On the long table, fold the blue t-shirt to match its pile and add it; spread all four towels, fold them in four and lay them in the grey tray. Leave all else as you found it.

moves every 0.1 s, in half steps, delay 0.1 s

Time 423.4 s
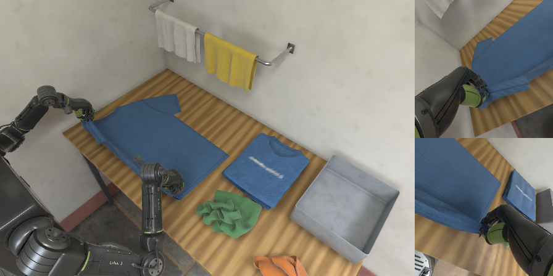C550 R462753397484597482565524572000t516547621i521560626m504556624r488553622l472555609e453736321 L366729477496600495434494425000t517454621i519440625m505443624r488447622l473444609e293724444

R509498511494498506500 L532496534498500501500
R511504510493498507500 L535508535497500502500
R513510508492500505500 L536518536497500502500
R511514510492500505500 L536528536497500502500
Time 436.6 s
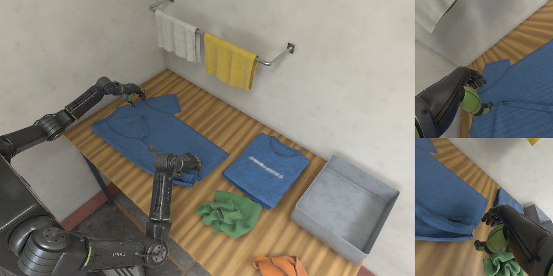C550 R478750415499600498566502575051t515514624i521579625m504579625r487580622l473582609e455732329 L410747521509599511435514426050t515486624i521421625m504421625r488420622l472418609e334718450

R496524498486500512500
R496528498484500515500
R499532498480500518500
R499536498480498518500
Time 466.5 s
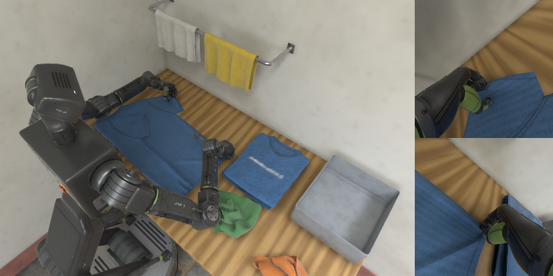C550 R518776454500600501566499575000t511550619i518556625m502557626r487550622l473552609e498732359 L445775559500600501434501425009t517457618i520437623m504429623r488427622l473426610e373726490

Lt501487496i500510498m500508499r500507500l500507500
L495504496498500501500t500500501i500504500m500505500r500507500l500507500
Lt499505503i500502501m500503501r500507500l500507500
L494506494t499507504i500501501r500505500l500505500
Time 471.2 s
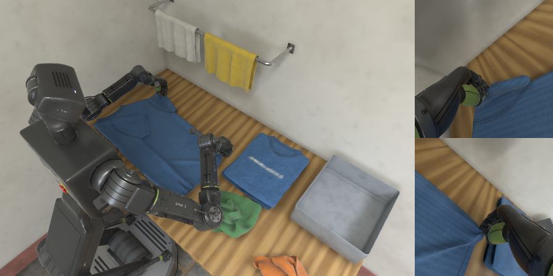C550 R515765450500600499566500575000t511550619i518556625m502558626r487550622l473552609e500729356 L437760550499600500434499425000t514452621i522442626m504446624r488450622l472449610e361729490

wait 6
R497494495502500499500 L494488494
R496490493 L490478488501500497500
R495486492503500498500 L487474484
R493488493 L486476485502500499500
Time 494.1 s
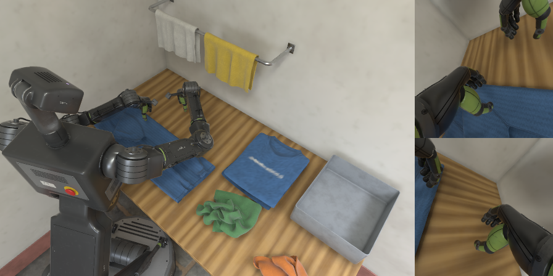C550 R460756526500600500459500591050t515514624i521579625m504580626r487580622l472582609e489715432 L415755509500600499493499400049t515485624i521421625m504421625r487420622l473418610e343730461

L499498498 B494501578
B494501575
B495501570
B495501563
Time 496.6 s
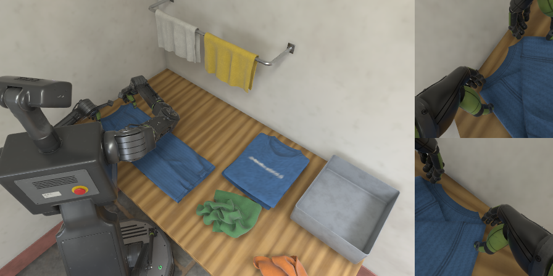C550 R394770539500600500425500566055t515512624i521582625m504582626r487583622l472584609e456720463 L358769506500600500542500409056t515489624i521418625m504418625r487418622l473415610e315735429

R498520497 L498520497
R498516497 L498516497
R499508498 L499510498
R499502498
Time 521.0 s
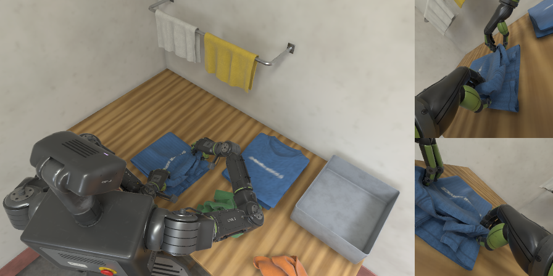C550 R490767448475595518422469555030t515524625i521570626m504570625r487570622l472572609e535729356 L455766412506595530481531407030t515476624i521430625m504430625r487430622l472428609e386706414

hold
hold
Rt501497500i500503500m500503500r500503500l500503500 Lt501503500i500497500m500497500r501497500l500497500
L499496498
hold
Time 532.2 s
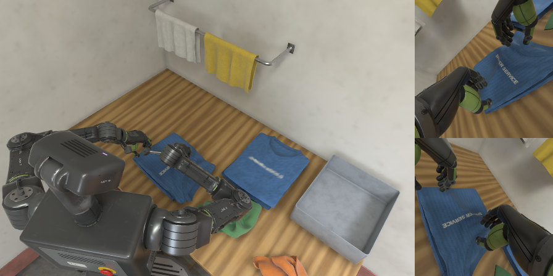C550 R463746425500600499524501597037t515521625i521573625m504573626r487574621l472575610e522729370 L424746443500600500423500437039t515480624i521426626m504426625r488425622l473423609e333697406

R425500492500524500500t500496500i500503500m500503500r500503500l500503499e421506547 L451498542502520499500t500505500i500496500m500496500r500496500l500496500
R427502490500522500500t500491500i500509500m500509500r500509500l500509499e453458567 L456500536503518501500t500508500i500492500m500492500r500492500l500492500
R431502490498522501500t500497500i500503500m500503500r500503500l500502500e475410583 L460498531500516500500t500504500i500496500m500496500r500496500l500496500
R439502490498520501500t500492500i500508500m500508500r500508500l500508500e472402578 L465498527500514500500t500507500i500493500m500493500r500493500l500493500
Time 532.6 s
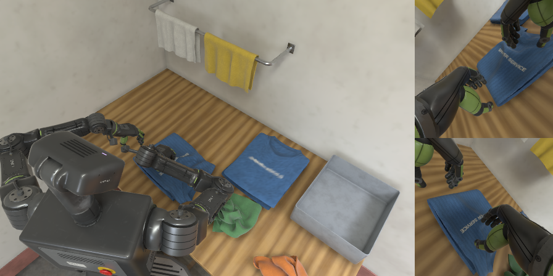C550 R449747423500600500538500592051t515514625i521580626m504580626r487581621l472583609e510721384 L415746451500600500416500447053t515487624i521419626m504419625r488418622l472416609e328695403

R443502490498518501500t500496500i500503500m500503500r500503500l500503500e457418562 L470500524500514500500i500496500m500496500l500497500
R447504489498518501500t500492500i500507500m500507500r500507500l501505500e450434547 L474502519501514502500t500507500i500494500m500494500r500494499l501498500
R448502491498518501500l500503500e443446537 L476500518501512502500i500496500l500497499
R450502490498516501500t500494500i500506500m500506500r500506500l501503499e444460527 L478500517500510500500t500505500i500495500m500495500r500495500l500495499
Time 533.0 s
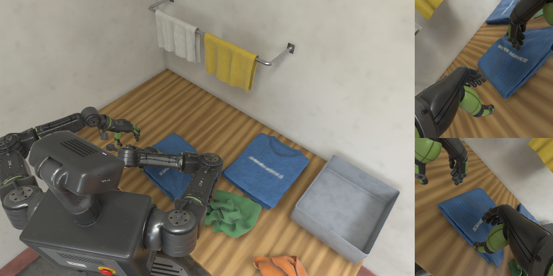C550 R435748422501600499552500585066t515506625i521587626m504587626r487588621l472589609e499706396 L408747456500600500410500456066t515494624i521412626m504412625r488412621l473411609e326694402

R456502491501512502500t500496499l500503499e448468520 L481498515502510499500
R474500493501508502500l500503499e469480511 L491498508
L498498501500502500500
hold
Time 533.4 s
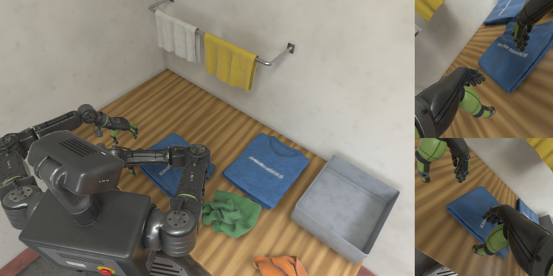C550 R430748421500600500556500583072t515503624i521590626m504590626r487591621l472592608e492702398 L406747458501600501409501459071t515496624i521410626m504410625r488409622l472408608e326695401

hold
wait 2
L502498496
hold
L503498498
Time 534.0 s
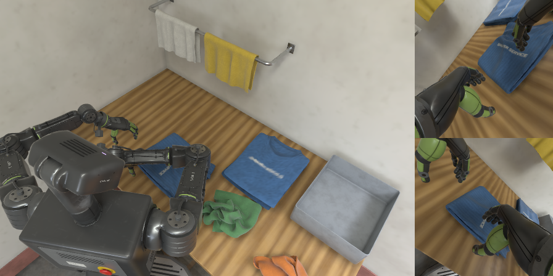C550 R430748421500600500556500583072t515503624i521590626m504590626r487591621l472592608e492702398 L406747458501600500409501459071t515496624i521410626m504410625r488409622l472408608e326695401

hold
hold
hold
B500501498
B500504493
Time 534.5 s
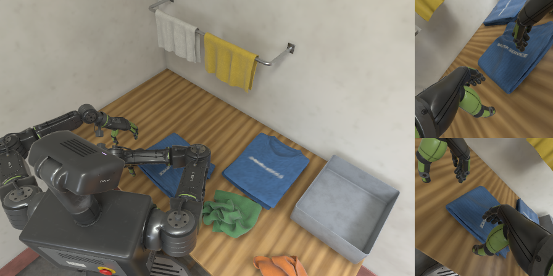C550 R430748421500600500556500583072t515503624i521590626m504590626r487591621l472592608e492702398 L407747458501600500409501460071t515496624i521410626m504410625r488409622l472408608e326695402

B500508486
B500513478
B500517471
B501521464
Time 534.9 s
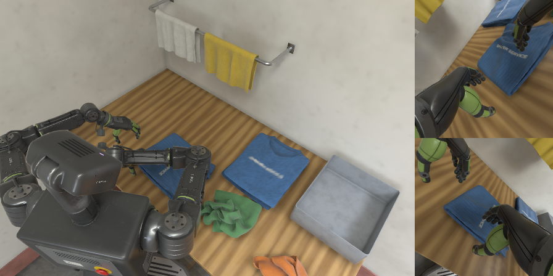C550 R432748421500600500560500580072t515503624i521590626m504590626r487591621l472592608e492702395 L410747460500600500407501464071t515496624i521410626m504410625r488409622l472408608e326695409

B501525457
R502498499 B501528450
B501531444
B502535439
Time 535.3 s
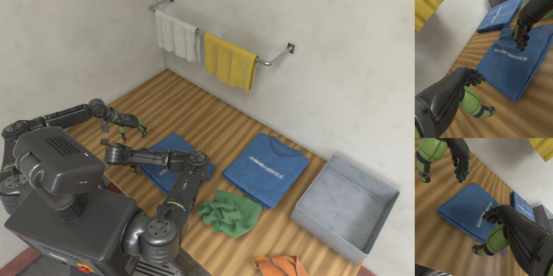C550 R435748422500600500572500569072t515503624i521590626m504590626r487591621l472592608e490702387 L419747464501600500402501479071t515496624i521410626m504410625r488409622l472408608e329695425

B502538434
B503541429
B503543425
B503545422
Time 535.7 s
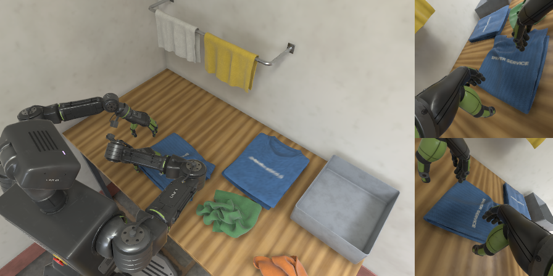C550 R438748423500600500584500555072t515503624i521590626m504590626r487591621l472592608e486702377 L430747466501600500400501497071t515496624i521410626m504410625r488409622l472408608e336695448

B503545420
B504546418
B504547418
B503548416
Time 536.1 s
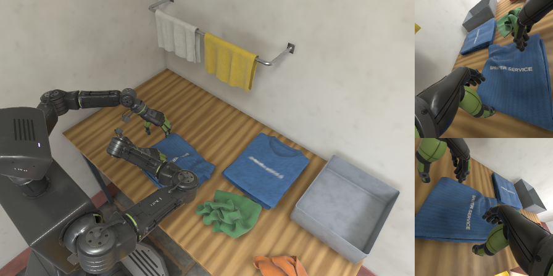C550 R443748422500600500594500533072t515503624i521590626m504590626r487591621l472592608e478702366 L446747467501600500402501522071t515496624i521410626m504410625r488409622l472408608e350695472

B503547417
B503547417
B503546420
B503545421
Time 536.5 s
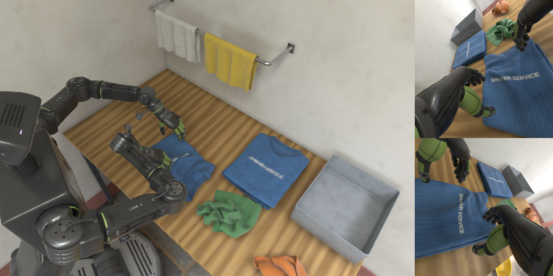C550 R448748421500600500600500508072t515503624i521590626m504590626r487591621l472592608e468702357 L462747463501600500411501546071t515496624i521410626m504410625r488409622l472408608e371695492

B503543425
B503541428
B503539432
B502536437
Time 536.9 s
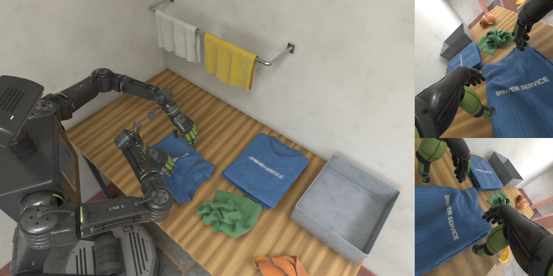C550 R452748418500600500599500486072t515503624i521590626m504590626r487591621l472592608e458702352 L475747456501600500424501564071t515496624i521410626m504410625r488409622l472408608e392695505

B501533442
B501529448
B501526454
B501522461
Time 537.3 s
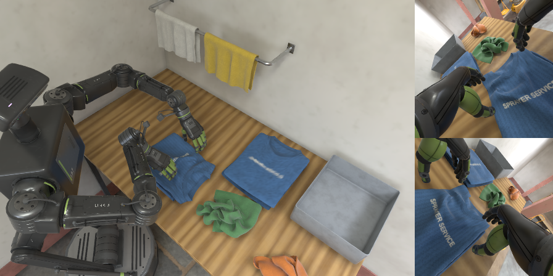C550 R455748416500600500595500469072t515503624i521590626m504590626r487591621l472592608e449702350 L484747449501600500436501576071t515496624i521410626m504410625r488409622l472408608e409695511

B501519468
B501514476
B500510482
B500505490
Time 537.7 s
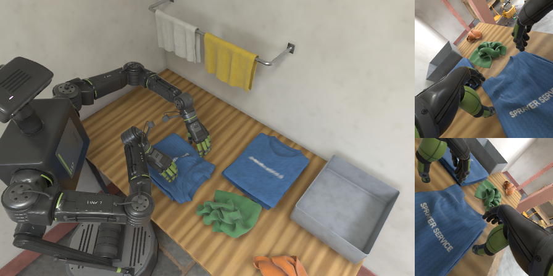C550 R456749415500600500592500460072t515503624i521590626m504590626r487591621l472592608e445702349 L489747445500600499443501582071t515496624i521410626m504410625r488409622l472408608e418695513

hold
hold
hold
hold
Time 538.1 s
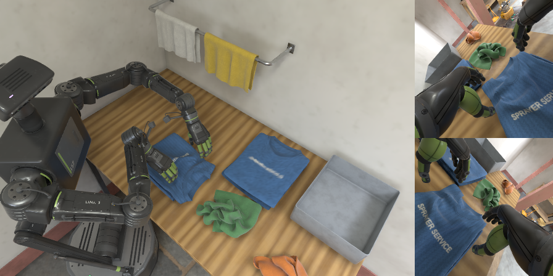C550 R456748414500600500591500460072t515503624i521590626m504590626r487591621l472592608e445702349 L489747444501600500444501583071t515496624i521410626m504410625r488409622l472408608e418695513

hold
R499506496 L500506500
R501516490t500501501r500499500l500499500e503490493 L504516499i500501500m500501500r500501500
R501522487t500501501e505484492 L506522498
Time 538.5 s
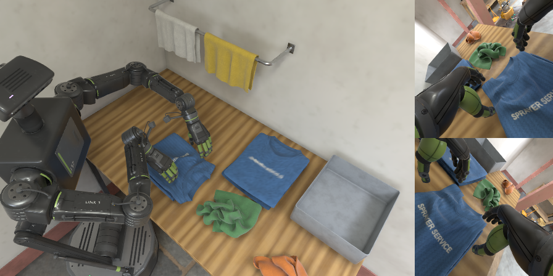C550 R456750413500600500592500460072t515503624i521590626m504590626r487591621l472592608e445701349 L489749445501600500444501583071t515496624i521410626m504410625r488409622l472408608e419696513

R504524488t500502500i500501500e506478491 L507526500t500498500i500499500l500501500
R504530488t500506500i500498500m500499500e504484495 L506530501t500499500i500501500
R503534491t500501500r500499500e503486498 L506532501500502500500t501498500i500499500r500501500
R502536492t500504500i500496500m500497499e501498497 L506534501t501494500i500503500m500502500
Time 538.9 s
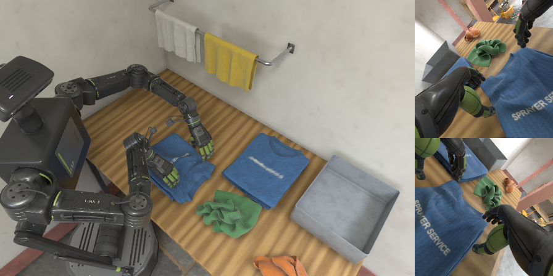C550 R458757411500600500591500459067t515507625i521589626m504589626r487590621l472591608e446698347 L491755445500600500444501583070t515495624i521411626m504411625r488410622l472409608e419698511

R500536493t500498500i500499500m500499500l500499501e497512499 L503536501t500499500i500501500m500501500
R501536494500502500500e496518501 L502536499
R501534497i500501500 L502534499
R499532498 L500528500502500499500
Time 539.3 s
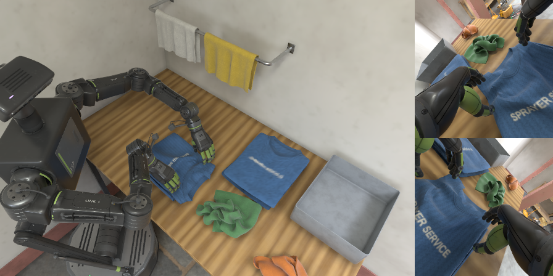C550 R458765410500600500591500459067t515506625i521588626m504588626r487589621l472590609e445701347 L492764446500600500444500583067t515494624i521412626m504412625r488411622l472409608e420702509

R499530498 L499524498t500501500
R499524498 L499520498
R498520497 L499518498
R498510497r500496500l500498500
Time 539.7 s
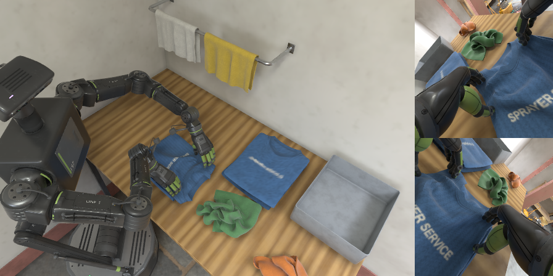C550 R458771410500600500591500459068t515505625i521588626m504589626r487589621l472590609e444704347 L492769446500600500445500583068t515495624i521412626m504412625r488411622l472409608e420705508

R499502498t500504500i500498500m500498500r500494500l500495500
Rt500508500i500496500 L499498498
Rm500497499
Rt500504500i500497500r500497500l500498500
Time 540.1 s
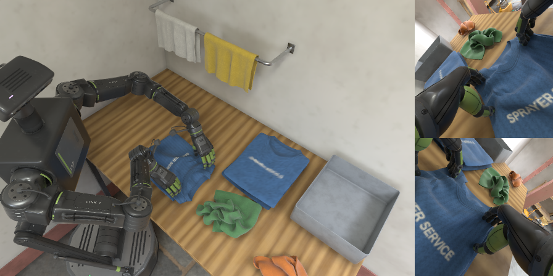C550 R458772410500600500591500459059t515511625i521585626m504587626r487584621l472585609e444705347 L492770446500600500444500583068t515495624i521412626m504412625r488411622l472409608e420705508

R497500499i500498500m500497500r500496500l500496500
R497504499i500498500m500497500r500495500l500496500 L498502497
R498506497l500497500 L498504497
R498506497m500498500r500497500l500498500 L497506499
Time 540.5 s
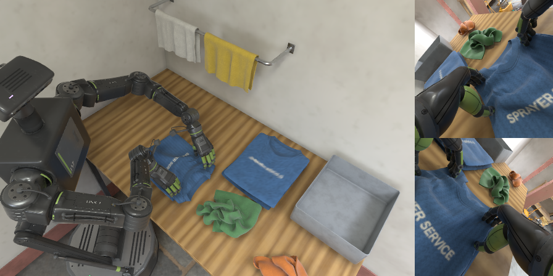C550 R458773410500600500591500459056t515512625i521583626m504584625r487579621l472581609e444705348 L492770446500600500444500583068t515495624i521412626m504412625r488411622l472409608e420705508

R499508498i500499500l500498500 L497506499
R499508498t500499500 L499506498
L499506498
R496506498
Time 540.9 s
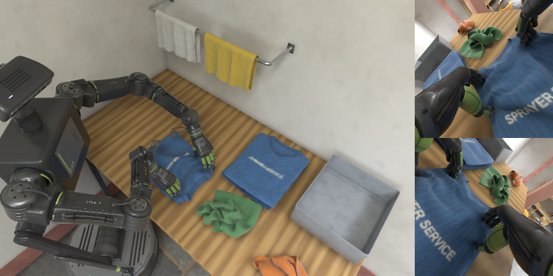C550 R458774410500600500591500459056t515512625i521583626m504583625r487578621l472579609e444706348 L492772446500600500444500583068t515495624i521412626m504412625r488411622l472409608e420706508

L497502499
L497504499
Rr500499500
L499504498t500498500i500502500m500502500r500502500l500502501
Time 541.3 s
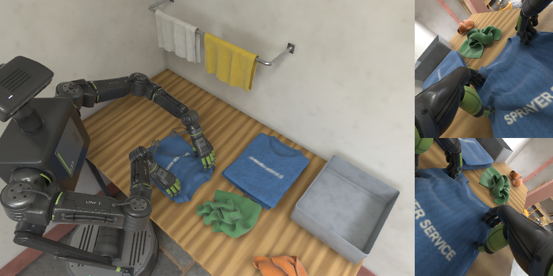C550 R458774410500600500591500459056t515512625i521583626m504583625r487577621l472579609e444706348 L492772446501600500444500583068t515495624i521411626m504412625r488411622l472409608e420706507

Rt500499500r500501500l500501500 Lt500494500r500506500l500506501
R499508498t500498500i500501500m500501500r500505500l501502501 L496504498t501486500i500506500m500504500
Rt500496500i500503500m500503500r500508500l500508501 L496504498t501480499i499509500m500505500r500505500l500505500
R496506498r500508500l501505500 L497506499t501484499m500505500r500504500l500503500
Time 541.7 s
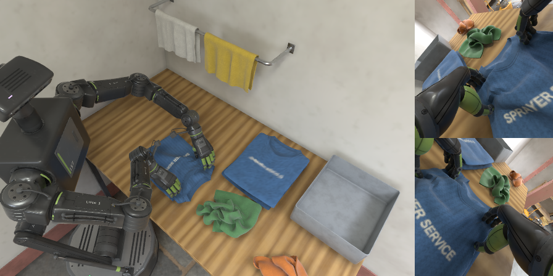C550 R458774410500600500591500459058t515511625i521583625m504584625r487583621l472585610e444706348 L492773446501600500444500583050t515482624i521417626m504416625r488417622l472416609e420706507

Rt501496500i500504500m500503501r500506500l500504499 Lt500492499i500506499m500505499r500506500l500505500
Rm500503501r500504500l500502499 Li500505500m500506500r500508500l500507500
Rt501495500i500503500r500503500 L497506499t500501500l500507500
Rt500498500i501500500m500500501r500499500l500499500 Lr500505500
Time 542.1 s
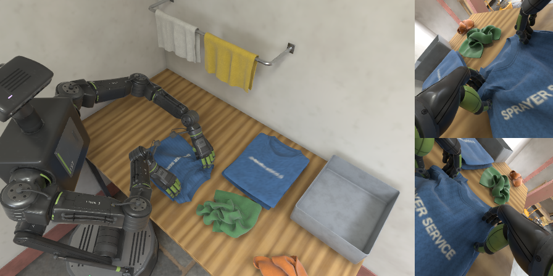C550 R458774410500600500591500459061t515510625i521585625m504585625r487587621l472588609e444706348 L492773446501600500444501583043t515479624i521421625m504421625r488424622l472422609e420707507

Rt500504500i500498500m500499500r500493500l500494500 Lt500502500i500501500m500501500r500501500l500501500
Rt500509500i500496500m500498500 L497506499t500505501i500498500m500498500r500496500l500495500
Rt501513499i500494500m500497500 Lt500509501i500495500m500496500r500491500l501493500
Rt501511499m500497500r500497500l500499500 Lt500509501m500496500r500491500
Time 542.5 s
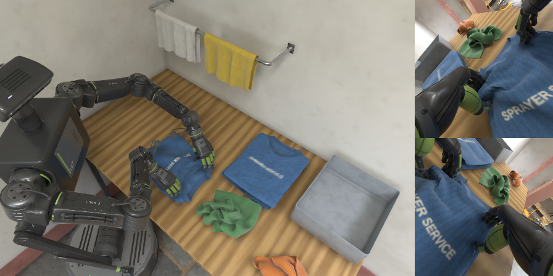C550 R458774410500600500591500459054t515514625i521583625m504584625r487581621l472582609e444706348 L492773446501600500444501583047t515483624i521421625m504420625r488422622l473420609e420707507

Rt500506499m500497500r500497500l500498500 Lt500509500i500495500m500496500l500496500
R498504497i500496500m500496500r500495500l500496500 Lt500508500l499496500
R498506497t500501500l500496500 Lt500507500i501496500m500497501
Rt500501500r500497500l500497500 Lt500503500i501500500m500501501r500502500l500501500
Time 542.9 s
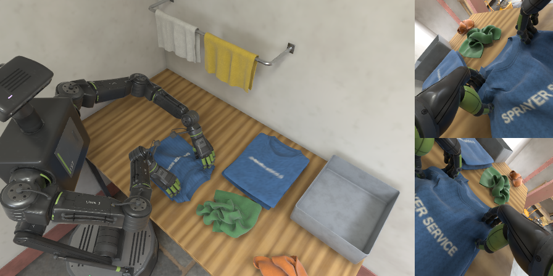C550 R458774410501600500591499459047t515519624i521580625m504580625r487576621l472578609e444706348 L493773446501600500444501583057t515489624i521417625m504416625r488416622l472414609e420707507

Rt500499500i500498500m500499500r500499500l500499500 Lt500495500i500502500r500506500l500506500
Rt500497500i500499500m499500500r500503500l500503500 Lt500488499i500505500m500502500
Rt500495500i500501500m500501500r500505500l500505500 Lt501483498i500508499m500503499
Rr500506500l500505500 Lm500503499r500502500l500502500
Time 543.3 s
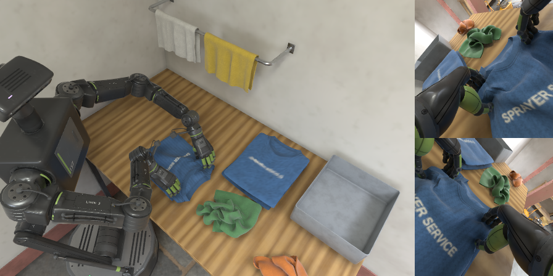C550 R459774410501600500591499459050t515516624i521580625m504581625r487579621l472581609e444706348 L493773446501600500444501583044t516479624i521421625m504419625r488422622l472420609e420707507

Rt499495501i500501500r500504500l500504500 Lt500492499m500504500r500503500l500503500
Rt499498501i500499500m500498501r500499500l500499500 L496506498t500498500i500503500r500504500l500504500
Rt500500501m500499501r500499500l500499500 Lt500500501r500503500l500502500
Rt500505500i500498500r500495500l500495500 Lt500504501i500500501r500499500l500499500
R496508498t500510499i500496500m500499500l500496500 L496508501t500507501i500498501m500500501r500496500l500496500
